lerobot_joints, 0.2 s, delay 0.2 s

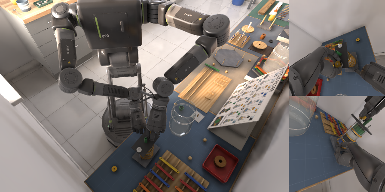R joints 67 -1 -116 84 -165 71 -71, 437 108 10, 20 3 -98, 97 14 20, 0, tips 32 78 95, 29 110 121, 6 40 64, -10 37 59, -22 37 54. L joints 101 40 -121 103 56 -41 63, 516 147 171, 0 0 -100, -94 34 0, 19, tips 14 -30 123, 24 -64 125, 6 -65 124, -10 -43 56, -22 -41 51. Torso joints 377. Base. Camera 865 92 893, -61 4 -79, 9 100 -2
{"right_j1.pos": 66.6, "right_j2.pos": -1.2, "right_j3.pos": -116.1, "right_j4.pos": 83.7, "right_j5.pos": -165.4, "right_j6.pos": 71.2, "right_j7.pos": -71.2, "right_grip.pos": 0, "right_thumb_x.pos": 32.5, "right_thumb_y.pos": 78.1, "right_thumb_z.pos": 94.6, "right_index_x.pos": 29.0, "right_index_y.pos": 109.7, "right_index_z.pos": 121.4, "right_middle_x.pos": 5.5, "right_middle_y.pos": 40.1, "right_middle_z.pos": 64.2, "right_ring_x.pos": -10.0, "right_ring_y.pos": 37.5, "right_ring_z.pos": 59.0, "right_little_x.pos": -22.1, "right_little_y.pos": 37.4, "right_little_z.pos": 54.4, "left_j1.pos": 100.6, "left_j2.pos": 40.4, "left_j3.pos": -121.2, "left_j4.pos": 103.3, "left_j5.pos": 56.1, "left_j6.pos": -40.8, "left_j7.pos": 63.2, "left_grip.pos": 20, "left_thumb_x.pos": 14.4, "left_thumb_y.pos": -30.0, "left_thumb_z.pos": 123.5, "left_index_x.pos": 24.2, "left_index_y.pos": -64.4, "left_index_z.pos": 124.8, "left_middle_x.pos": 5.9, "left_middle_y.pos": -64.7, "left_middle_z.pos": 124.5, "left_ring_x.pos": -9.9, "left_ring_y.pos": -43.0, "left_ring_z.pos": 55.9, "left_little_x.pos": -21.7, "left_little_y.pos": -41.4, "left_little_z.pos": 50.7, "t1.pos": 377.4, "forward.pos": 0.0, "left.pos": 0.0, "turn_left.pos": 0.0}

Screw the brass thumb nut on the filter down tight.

{"right_j1.pos": 66.4, "right_j2.pos": -1.3, "right_j3.pos": -116.1, "right_j4.pos": 82.8, "right_j5.pos": -163.8, "right_j6.pos": 70.5, "right_j7.pos": -72.2, "right_grip.pos": 0, "right_thumb_x.pos": 32.4, "right_thumb_y.pos": 78.3, "right_thumb_z.pos": 94.4, "right_index_x.pos": 27.8, "right_index_y.pos": 101.6, "right_index_z.pos": 123.9, "right_middle_x.pos": 5.5, "right_middle_y.pos": 39.9, "right_middle_z.pos": 65.0, "right_ring_x.pos": -10.0, "right_ring_y.pos": 37.7, "right_ring_z.pos": 59.1, "right_little_x.pos": -21.7, "right_little_y.pos": 37.5, "right_little_z.pos": 55.2, "left_j1.pos": 93.3, "left_j2.pos": 29.5, "left_j3.pos": -111.0, "left_j4.pos": 100.6, "left_j5.pos": 52.3, "left_j6.pos": -81.1, "left_j7.pos": 111.3, "left_grip.pos": 26, "left_thumb_x.pos": 15.6, "left_thumb_y.pos": -27.7, "left_thumb_z.pos": 123.7, "left_index_x.pos": 24.2, "left_index_y.pos": -67.5, "left_index_z.pos": 125.0, "left_middle_x.pos": 5.9, "left_middle_y.pos": -68.2, "left_middle_z.pos": 124.7, "left_ring_x.pos": -10.0, "left_ring_y.pos": -43.2, "left_ring_z.pos": 55.7, "left_little_x.pos": -21.3, "left_little_y.pos": -41.4, "left_little_z.pos": 50.6, "t1.pos": 377.4, "forward.pos": -0.1, "left.pos": 0.0, "turn_left.pos": 0.0}
